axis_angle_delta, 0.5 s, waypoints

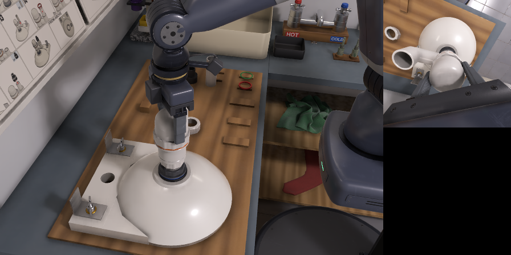R 522 208 995, 0 0 -100, -60 80 0, 70. Base. Camera 369 777 1494, 14 -75 -65, -98 -21 2

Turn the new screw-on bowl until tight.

position: 0.0 0.0 0.0; rotation: -0.01 0.00 1.00 16.5; gripper: 7.7
base: 0.0 -0.1 0.0
